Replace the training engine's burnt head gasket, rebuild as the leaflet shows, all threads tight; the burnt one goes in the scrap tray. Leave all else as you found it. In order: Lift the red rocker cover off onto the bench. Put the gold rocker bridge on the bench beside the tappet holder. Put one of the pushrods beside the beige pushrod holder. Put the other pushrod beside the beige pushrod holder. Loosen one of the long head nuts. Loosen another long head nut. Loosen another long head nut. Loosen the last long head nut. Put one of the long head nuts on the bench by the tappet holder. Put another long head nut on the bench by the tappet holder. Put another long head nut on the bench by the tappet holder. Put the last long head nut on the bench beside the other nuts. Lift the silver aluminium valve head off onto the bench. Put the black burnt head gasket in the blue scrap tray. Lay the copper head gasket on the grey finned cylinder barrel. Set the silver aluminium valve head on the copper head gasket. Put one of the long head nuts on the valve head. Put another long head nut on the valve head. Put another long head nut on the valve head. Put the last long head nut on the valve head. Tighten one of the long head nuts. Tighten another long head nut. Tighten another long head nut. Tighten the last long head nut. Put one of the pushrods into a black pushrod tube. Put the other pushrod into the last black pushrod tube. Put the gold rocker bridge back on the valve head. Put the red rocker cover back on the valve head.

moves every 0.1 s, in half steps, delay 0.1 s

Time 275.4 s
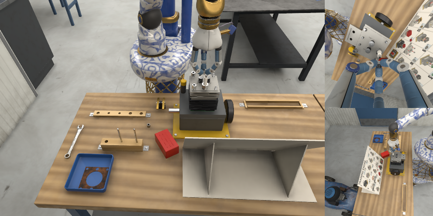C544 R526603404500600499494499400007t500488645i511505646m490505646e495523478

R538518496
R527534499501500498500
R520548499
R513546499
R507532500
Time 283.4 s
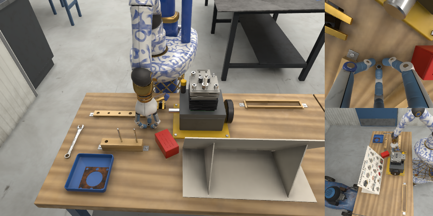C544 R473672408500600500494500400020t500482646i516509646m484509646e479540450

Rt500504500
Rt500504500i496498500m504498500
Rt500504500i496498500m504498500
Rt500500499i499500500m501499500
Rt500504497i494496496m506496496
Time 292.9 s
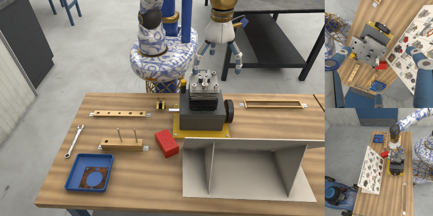C544 R533599406500600500495500400135t500424646i565538646m435538646e497523478

R500522500
R500522500
R500520500
R499520502
R499522502
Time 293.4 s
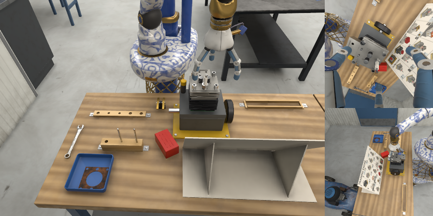C544 R534605406500600500495500400135t500424646i565538646m435538646e498524477

R500520500
R500520500
R500520500
R500522500
R500522500
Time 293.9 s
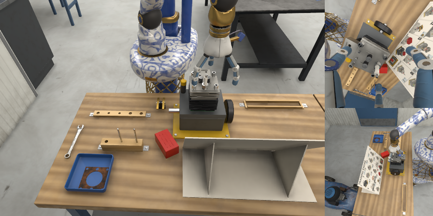C544 R534611406500600500495500400135t500424646i565538646m435538646e498524475

R500520500
R500520500
R499520502
R500520500
R500518500
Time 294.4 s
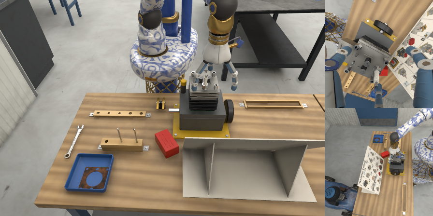C544 R534616406500600500495500400135t500424646i565538646m435538646e499525474

R500512500
hold
hold
R500500500
R506500494
R516502487
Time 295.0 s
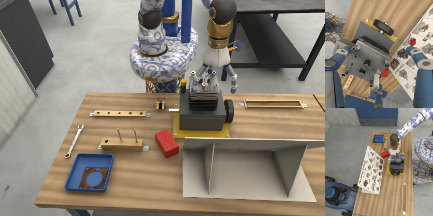C544 R534619406500600500495500400135t500424646i565538646m435538646e500526474

R524502475
R527500465t500502501
R522498462500502500500t500508503
R511498464t500515505
R492500483t500517505
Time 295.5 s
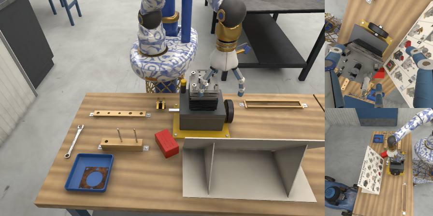C544 R539619401500600500495500400142t500414643i565538646m435538646e503530468

R483500508t500506501
R476498525t500499500
R474500533t500496499
R477500535t500493499
R490500534t500489497
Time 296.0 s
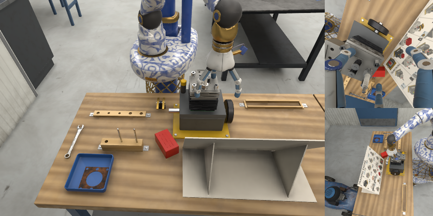C544 R535619402500600500494500400128t500434649i565538646m435538646e501528470

R508498517t500487497
R517500492t500495498
R522502474t500501500
R526500467t500503501
R523498465t500509503
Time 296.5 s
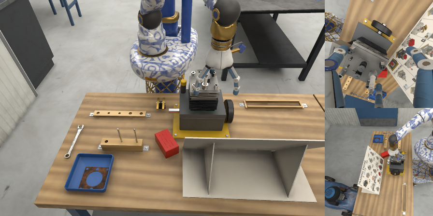C544 R536619404499600501495501400140t500417644i565538646m435538646e501528471

R513498466t500515505
R492500483t500516505
R482500505t500506502
R476498525t500499500
R475500534t500497499
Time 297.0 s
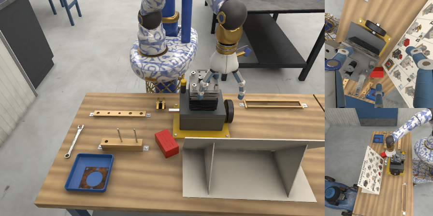C544 R538619399500600500494500400132t500428648i565538646m435538646e503530467

R479500536t500494498
R489500531t500488497
R506498516t500486497
R518498495
R524500475t500501500
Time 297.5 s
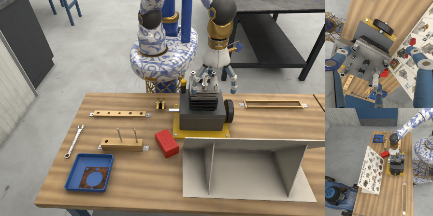C544 R534619405500600500495500400136t500422646i565538646m435538646e500527472

R527500465t500503501
R523500465t500509502
R512500467t500515505
R491502485t500516505
R481500507t500505502
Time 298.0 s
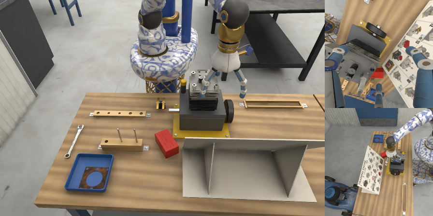C544 R540619399499600501494500400136t500423646i565538646m435538646e504531467

R476498525t500499500
R475498534t500496499
R480500535t500493498
R489500531t500488497
R506500516t500486496
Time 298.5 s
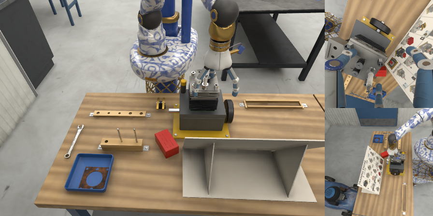C544 R534619403500600500494500400128t500434649i565538646m435538646e500527471

R518498495t500493498
R524500475t500500501
R526500467t500503501
R523500465t500509503
R512500467t500515504
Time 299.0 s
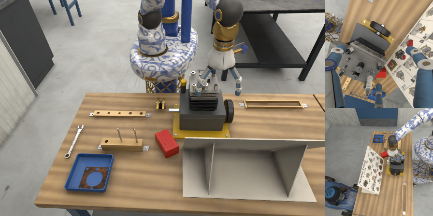C544 R538619403499600501495501400142t500413643i565538646m435538646e502529469

R492500483t500516505
R481500507t500506501
R476498525t500499500
R474500533t500496499
R478500533t500493499
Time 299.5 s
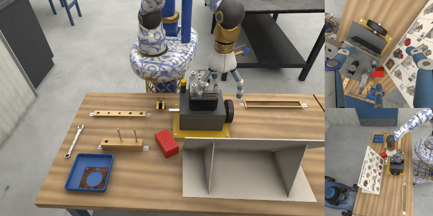C544 R536619400500600500494500400130t500431648i565538646m435538646e502529469

R488500533t500488497
R497498522t500487497
R500498507
Rt500501500
Rt500503501
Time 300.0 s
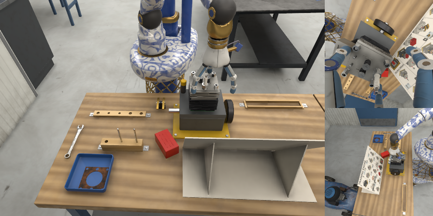C544 R533619406500600500495500400137t500421646i565538646m435538646e499526473

R503500499
R509500494
R518500488
R525500476
R527498465
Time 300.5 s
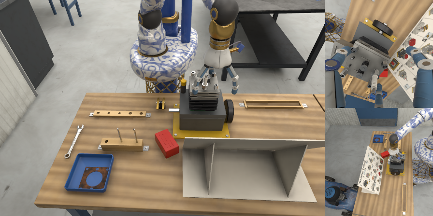C544 R535619405500600500495500400136t500423646i565538646m435538646e500527472

R524498463t500507502
R512500467t500514504
R491500485t500514504
R481500507t500504501e497492512
R476498525t500499500
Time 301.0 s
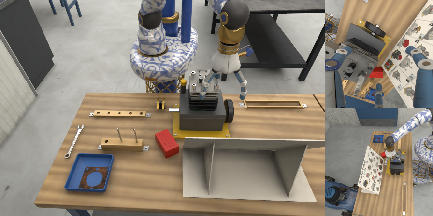C544 R539619398499600501494501400133t500427647i565538646m435538646e503531467

R475500534t500497499
R477500535t500493498
R488500533t500487497
R506500516t500484497
R518498495t500490498
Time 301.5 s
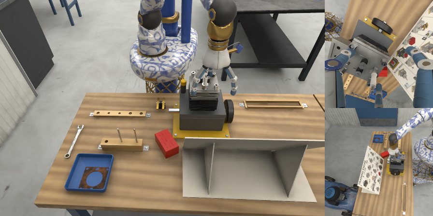C544 R533619405500600500495500400132t500428647i565538646m435538646e500526473

R524500475t500499500
R526500467t500503501
R523500465t500509502
R511500469t500514504
R493500486t500514504
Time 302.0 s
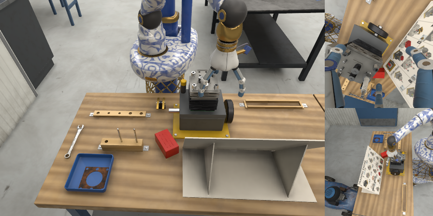C544 R540619401500600501495501400141t500416644i565538646m435538646e504530468

R483500508t500504501
R476498525t500499500
R474500533t500497499
R477500535t500493498
R486500532t500487497
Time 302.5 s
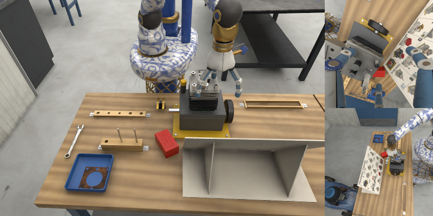C544 R535619402500600500494500400127t500436649i565538646m435538646e500527472

R505500518t500483497
R519498496t500489497
R524500475t500499500
R525500466t500504501
R520500465t500509503
